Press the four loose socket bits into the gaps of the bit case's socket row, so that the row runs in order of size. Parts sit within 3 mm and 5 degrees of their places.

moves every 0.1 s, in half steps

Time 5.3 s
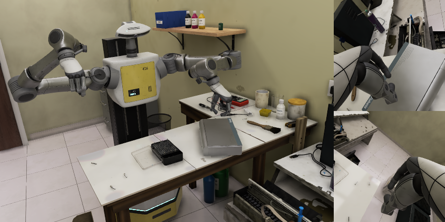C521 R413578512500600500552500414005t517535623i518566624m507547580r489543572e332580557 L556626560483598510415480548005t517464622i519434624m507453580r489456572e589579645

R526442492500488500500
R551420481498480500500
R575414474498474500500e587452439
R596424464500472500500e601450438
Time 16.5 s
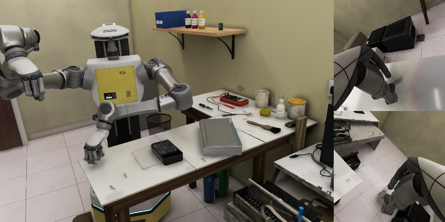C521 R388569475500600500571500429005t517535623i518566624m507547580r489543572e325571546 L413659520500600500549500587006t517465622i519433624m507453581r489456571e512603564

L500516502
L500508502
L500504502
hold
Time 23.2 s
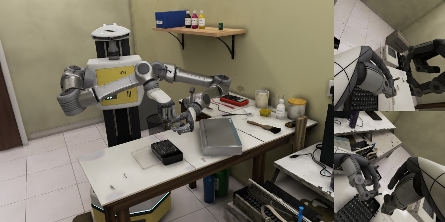C521 R494616522500600499567499426005t517535623i518566624m507547580r489543572e391593539 L497625526407518469464467587000t519454623i520441624m507452570r489454561e573614645

R498506504502502494500
R498514506503504490500
R498520508504502492500
R500520508
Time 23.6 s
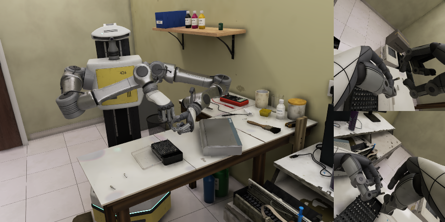C521 R495619523505600501566498425005t517535623i518566624m507547580r489543572e390596539 L497625526407518469464467587000t519454623i520441624m507452570r489454561e573614645

R502514508
R500510506
R498506504
hold
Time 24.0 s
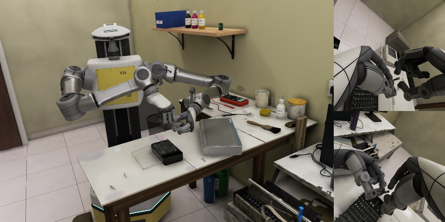C521 R495621524505600501566498425005t517535623i518566624m507547580r489543572e390598539 L497625526407518469464467587000t519454623i520441624m507452570r489454561e573614645

hold
R498498502
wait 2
Rt500502500i500498500
Rt501506500i501495500
Ri501495500
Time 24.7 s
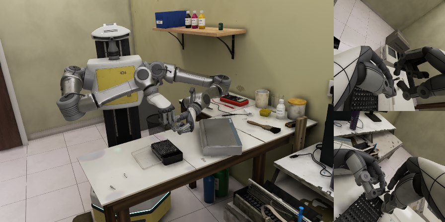C521 R495621524505600501566498425000t518539623i519563624m507547580r489543572e390598539 L497625526407518469464467587000t519454623i520441624m507452570r489454561e573614645

Rt501506500i501494500
Rt501506500i500495500 Lt500495498i500506497
Rt500501500i500494500
R498498502t500503499i500497498m500500499r500500499
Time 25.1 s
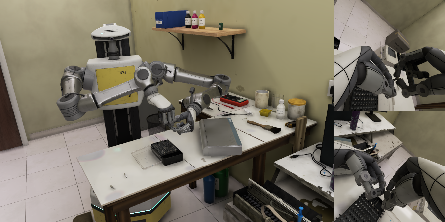C521 R495621524505600501566498425000t518542623i519559625m507547580r489543572e390598539 L497625526407518469464467587000t519455623i519441624m507452570r489454561e573614645

Rt500505497i501495496m500500497r500500497
Rt501507497m500500496
Rt501508497i501494497r500500497
Rt501507498m500500497r500500497
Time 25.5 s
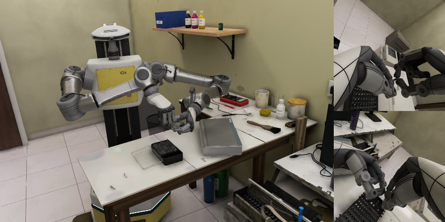C521 R495622524505600501566498425000t518543622i519559624m507547576r490544568e390599539 L497625526407518469464467587000t519455623i519441624m507452570r489454561e573614645

Rt500506498m500500497r500500497
hold
Rt500506498m500500497r500500497
hold
Rt500506498m500500497r500501498 Lt500496499i501505498
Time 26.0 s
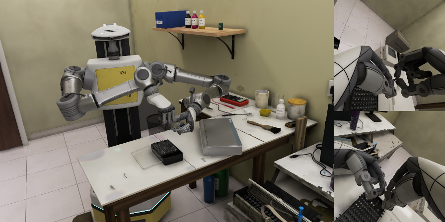C521 R495622524505600501566498425000t518543623i519559624m507547572r490544564e390599539 L497625526407518469464467587000t519455623i519441624m507452570r489454561e573614645

Lt500499499i500502499
Lt500501500i500499500
Rt500506498m500501499r500501499
Lt500503500i500498500m500500502r500501502
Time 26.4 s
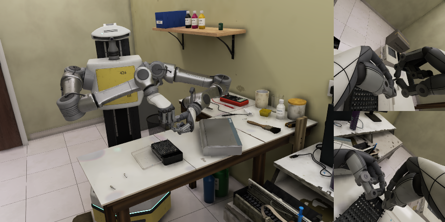C521 R495621524505600501566498425000t518543623i519559624m507547570r489545563e390598539 L497625526407518469464467587000t519455623i519440624m507452570r489454561e573614645

Lt499506500i499495500m500501505r500502505
Lt499509500i499492500m499500505r500502507
Li499495500m499501507r500501506
Lr500500504
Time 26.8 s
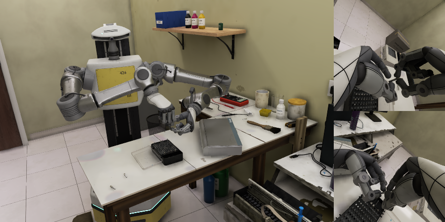C521 R495621524505600501566498425000t518543623i519559624m507548570r489545562e390598539 L497625526407518469464467587004t517463623i518433624m507452576r489456568e573614645

Li500501500m500501504r500500503
Lm500500502
L500496502
L506496504
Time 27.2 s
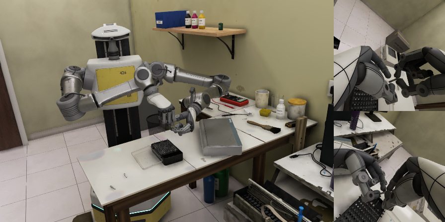C521 R495621524505600501566498425000t518543623i519559624m507548570r489545562e390598539 L498625526407518469464467587005t517465623i518434624m507453579r489456571e573614645

Rt500506498 L519494509
Rt500506498 L529492512
Rt500506498 L541488518
Rt500506498 L545488517
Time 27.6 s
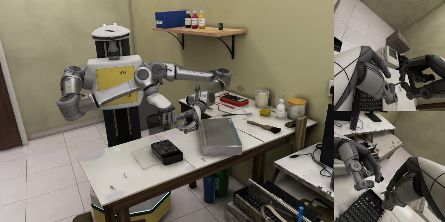C521 R495621524505600501566498425000t518543623i519559624m507548570r489545562e390599539 L505623529407518469464467587005t517465623i518434624m507453579r489456571e575605649

Rt500506498 L531490512
Rt500506498
Rt500506498
Rt500506498 L496500502
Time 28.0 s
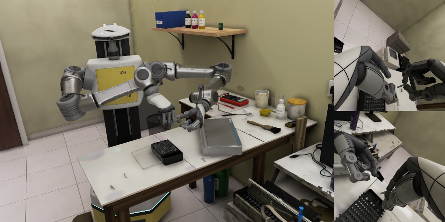C521 R495622524505600501566498425000t518543623i519559624m507548570r489545562e390599539 L508623530407518469464467587005t517465623i518434624m507453579r489456571e576598651

R498496502t500506498 L496498500500502498500
R498486502t499506498 L500488492502508492500
R498472500t499506498 L505476480503516482500e499432456
R496458500t499506498 L506460468506526472500
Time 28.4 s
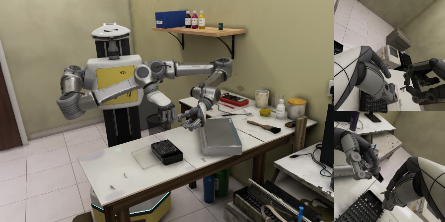C521 R495618524505600501566498425000t518543623i519559624m507548570r489545562e390597539 L509620527406526476469468589005t517465623i518434624m507453579r489456571e576590647

R494450500t499506497 L500452462508534463500
R494448498t499506497 L500446460506538462500
R494450496500500502500t499506498 L504448458502538460500
R494472492500504508500t499506498 L503450456500538460500
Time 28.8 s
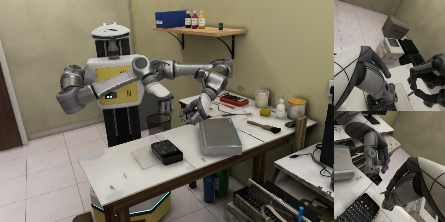C521 R495608523504600501566498425000t518543622i519559624m507548570r489545562e391590539 L510611519414551502485472595005t517465623i518434624m507453580r489456571e574588631

R491500488503506514500t499506498 L501452456498538460500
R491528488503508516500t499506498 L501452456494538460500
R494542492501508518500t499506498 L502454458492538460500
R496548496501508518500t499506498 L502454458490538461500
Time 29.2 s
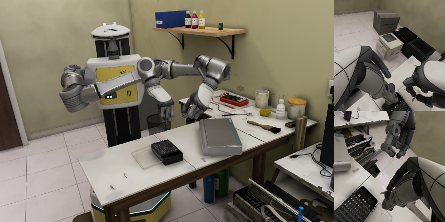C521 R493615520492600503561508421000t518543623i519559624m507548570r489545562e395589540 L512603510434573520505477597005t517465623i518434624m507453580r489456571e567585611

R498550498503508518500t499506498 L502456458488538463500
R498552498503508518500t499506498e527508510 L501458456484536463500
R498552498503506518500t499506498e525504511 L501460456480536465500
R498550498503506516500t499506498 L504460458478538465500
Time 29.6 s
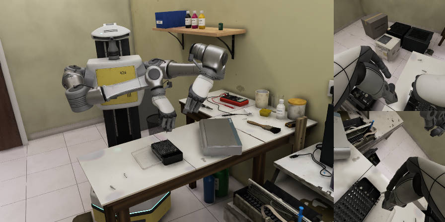C521 R492626520480598507555517418000t518543623i519559624m507548570r489545562e400590542 L514595501461589525526485595005t517465623i518434624m507453580r489456571e556579596

R498548498503508516500t499506498 L504460460476538467500
R500552500503508518500t499506498 L504466462474536469500
R500550498503508518500t499506498 L506476470472536472500
R500550500505508516500t499506498 L502496502470538472500
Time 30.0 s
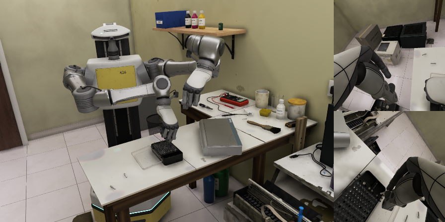C521 R492637519468594511548526416000t518543623i519559624m507548570r489545562e407592545 L517590493486598515549494587005t517465623i518434624m507453580r489456571e548573587

R500548500505508516500t499506498 L494514534470536474500e536512538
R500538502503506514500t499506497 L491518545475528481500e543516546
R498526502501504510500t499506497 L492512537483520489500e528518530
R496514500t499506498 L493506518492512494500
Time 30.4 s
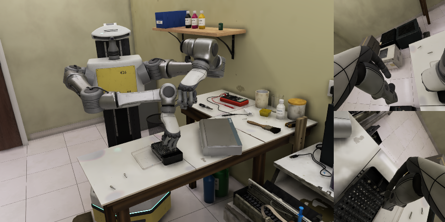C521 R492644519460591515541532415000t518543622i519559624m507548570r489545562e413595548 L516593500500600500564500577005t517465623i518434624m507453580r489456571e555576595

Rt499506498 L494502506
Rt499506498
Rt499506498
Rt499506498
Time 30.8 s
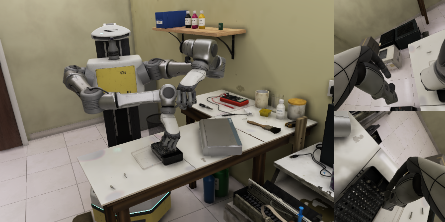C521 R492644519461591515542532415000t518543622i519559624m507548570r489545562e413595548 L516593500500600500565500576005t517465623i518434624m507453580r489456571e556577595

Rt498506498
Rt498506498 L498498502
Rt498506498
Rt498506498
Rt498506498 L498496502
Rt498506498
Rt498506498
R498498500t498506498 L498498502
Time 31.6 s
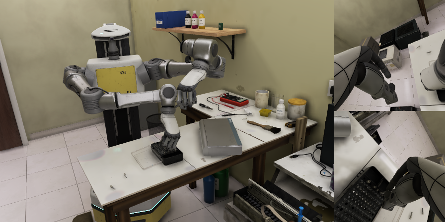C521 R492644519461591515542532415000t518543623i519559624m507548570r489545562e413595548 L516593500500600500565500576005t517465623i518434624m507453580r489456571e556577595

R496502498t498506498
R496506498t498506497
R496512498t498506497
R498514500t498506498
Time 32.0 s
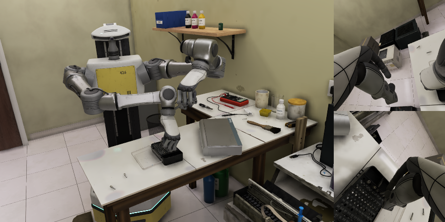C521 R492646518461591515542532415000t518543622i519559624m507548570r489545562e412596548 L516593500500600500565500576005t517465623i518434624m507453580r489456571e556577595

R498512502t498506498
R498508502t498506498
R498506502t498506498
Rt498506498i501493497
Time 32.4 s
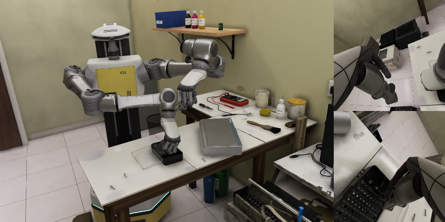C521 R492649518460591515542532415000t518543623i519559624m507548570r489545562e413597549 L516593500500600500565500576005t517465623i518434624m507453580r489456571e556577595

R498500500t498506498
R500498500t498506498
R500498498t498506498
R498498500494500496500t498506498
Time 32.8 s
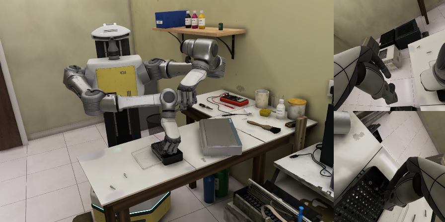C521 R492649518461591515542532415000t518543623i519559624m507548570r489545562e413598549 L516593500500600500565500576005t517465623i518434624m507453580r489456571e556577595

R494496506479500491500t498506498
R493496512469500486500t498506498
R491498515465500482500t498506498e461514482
R491500513469500484500t498506498
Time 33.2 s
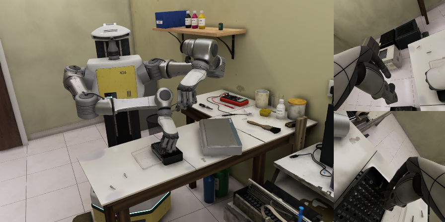C521 R492649519471595494544508411000t518543623i519559624m507548570r489545562e406600546 L516593500500600500565500576005t517465623i518434624m507453580r489456571e556577595

R493502510475500489500t498507497
R496502506486500493500t498507497
R498500504t498506498
Rt498506498
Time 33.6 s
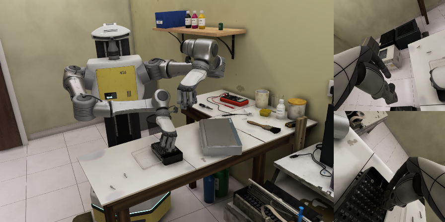C521 R491649519475596486544498410000t518543623i519559624m507548570r489545562e403602544 L516594500500600500565500576005t517465623i518434624m507453580r489456571e556577595

Rt498506498
Rt498506498
Rt499503499i501497499
Rt500500499i500499500
Rt500499500i500501500
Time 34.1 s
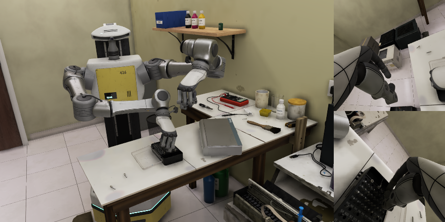C521 R491649519475596486544499410000t518542623i519559625m507548570r489545562e403602544 L516593500500600500565500576005t517465623i518434624m507453580r489456571e556577595

hold
Rt500499500i500501499
Rt500499500i500501500
Rt499495500i499505500
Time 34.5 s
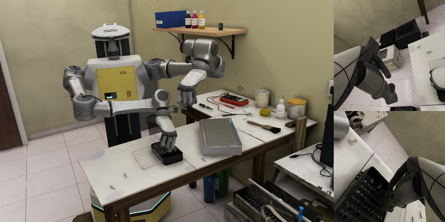C521 R491649519475596486544499410000t518540623i519561624m507548570r489545562e403602544 L516593500500600500565500576005t517465623i518434624m507453580r489456571e556577595

Rt499494500i499506500m500499505r500499504
Rt499496499i499504499m500500507r500499506
Rm500499508r500499506
Rm500500505r500499505
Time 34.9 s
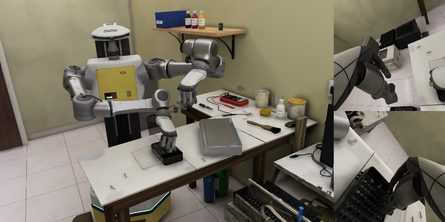C521 R491649519475596486544499410005t517535622i518566624m507547576r490544568e403602544 L516593500500600500565500576005t517465623i518434624m507453580r489456571e556577595

hold
Rm499501502
Rr500500501
R498494502
R498490502m500500501
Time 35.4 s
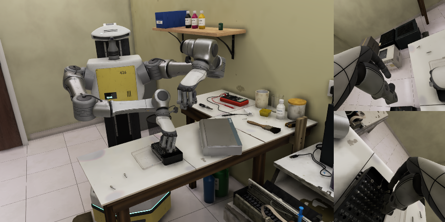C521 R491649520475596486544499410005t517536622i518567624m506547580r490543571e403602544 L516593500500600500565500576005t517465623i518434624m507453580r489456571e556577595

R498484502i500499500
R496480502
R496478502504500492500
R496476500511500479500
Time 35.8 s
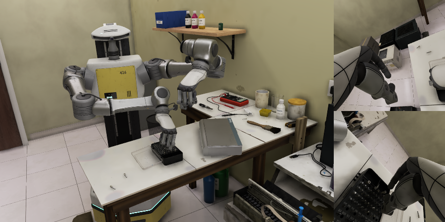C521 R491646520476596487544498410005t517536622i518566624m507547580r490543571e402600544 L516593500500600500565500576005t517465623i518434624m507453580r489456571e556577595

R494476498518502469500
R492476498520502463500
R492480500516502471500
R496488500509500485500
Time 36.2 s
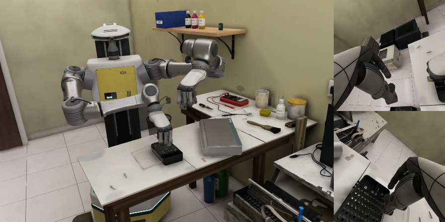C521 R491641520498600499543500410005t517535622i518566624m507547580r490543571e392605541 L516593500500600500565500576005t517465623i518434624m507453580r489456571e556577595

R500496502
hold
hold
hold
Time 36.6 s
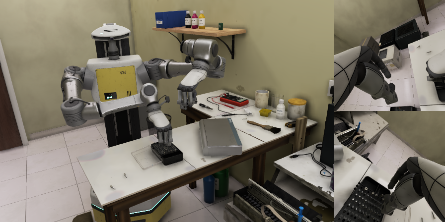C521 R492641520500600501543501410005t517535622i518566624m507547580r490543571e392606541 L516594500500600500565500576005t517465623i518434624m507453580r489456571e556577595

R496504500t500501500i500498500e498500500
R496512500498500498500t501504500i501495500e498504500
R498514500
R498514500t501504501i501495500
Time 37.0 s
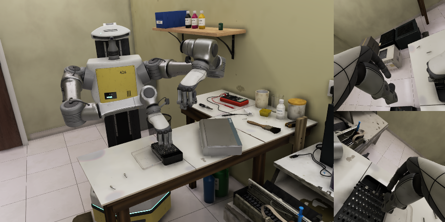C521 R491644520501600500543500410000t518539622i519562624m507547580r490543571e391606541 L516593500500600500565500576005t517465623i518434624m507453580r489456571e556576595

R498512500t500504501i500495500
R498510502t501504500i500495500
R498510502t501506500i500495500
R498510502t501508497i501493496m500500499r500500499
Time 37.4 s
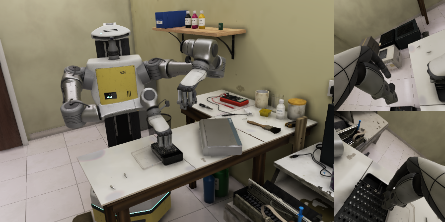C521 R491646520500600500543500410000t518544623i519557625m507547580r490543571e391608541 L516593500500600500565500576005t517465623i518434624m507453580r489456571e556576595

R498510502t502517492i503484490m500500497r500500497
R498510504t502520490i504480487m500500496
R496512504t502520491r500500497
R496512504t503527485i505474481m500500497r500500497
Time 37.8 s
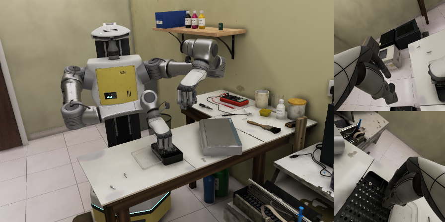C521 R491649520501600500543499410000t519546621i520556623m507547576r490543568e391610542 L516593500500600500565500576005t517465623i518434624m507453580r489456571e556576595

R498512502t503527484m500500497r500500497
R498516502t503527485m500500497r500500497
R498520502t504527485m500500497r500501497
R498522502t504527485m500500497r500501497
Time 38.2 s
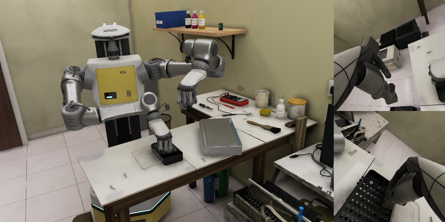C521 R491651520501600499543499410000t519546621i520556623m507547572r490544564e390611542 L516593500500600500565500576005t517465623i518434624m507453580r489456571e556576595

Rt504527485m500500497r500501497
Rt504527485m500500497
Rt503527485m500501497r499501498
Rt503527485
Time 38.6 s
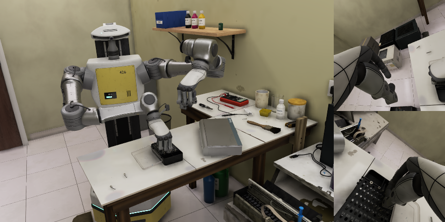C521 R491651520501600499543499410000t519546621i520555623m507548569r489545561e390611542 L516593500500600500565500576005t517465623i518434624m507453580r489456571e556577595

Rt503527485r500502499
R496514504t503527485m500501499
R496500504t503527486r500501500
R498482504t503527485
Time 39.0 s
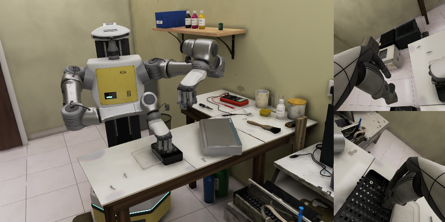C521 R491651520501600500543500410000t519546621i520555623m507549567r489547560e390611542 L516594500500600500565500576005t517465623i518434624m507453580r489456571e556577595

R498464502t504527485e506472494
R498448502t504527485e506468494 L492496502
R496442502t504527485e506466494 L472500496
R494440500t504527485 L447510483
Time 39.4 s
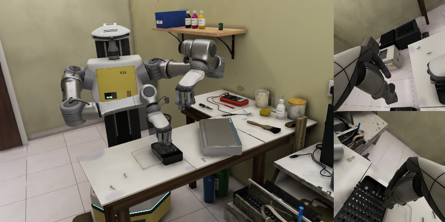C521 R491641520501600500543499410000t519546621i520555623m507549567r489547560e391606541 L513594499500600500565500576005t517465623i518434624m507453580r489456571e555577595

R479444491t504527485 L420526473
R461448480t504527485 L404538466
R436440468t504527485 L396546464
R419430459t505522488i505479485m500501498r500501498 L396550464
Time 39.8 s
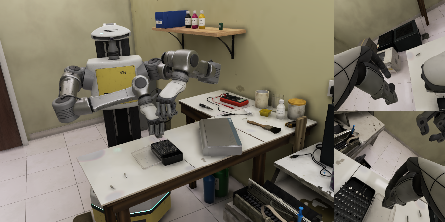C521 R482629515501600499543499410000t519546621i520555623m507549567r489547560e385600538 L494602492500600500565499576005t517465623i518434624m507453580r489456571e548581585

R409426453t503516492i503484489m500501497 L400556466e449530453
R407430451t502510495i502490493r500501498e425464488 L402560466e445528457
R405432449t501504498i502496497m500501497r500501498e419462493 L404562466
R403432450t500499500i501501500m500500499r500501499 L404564468
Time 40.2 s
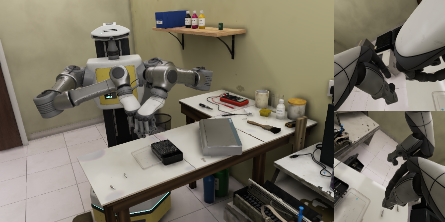C521 R463615504501600500543499410000t519545621i521557623m507550564r489547558e368592536 L474615484501600500565499576005t517465623i518434624m507453580r489456571e537586576

R401438450t500498500m500499504r500499502 L408570469
R403440450m500498506r500498504 L412574469
R403440448m500498507r500498505 L416576469
R401442448t502511495i501490493m500499505r500499505 L418580471
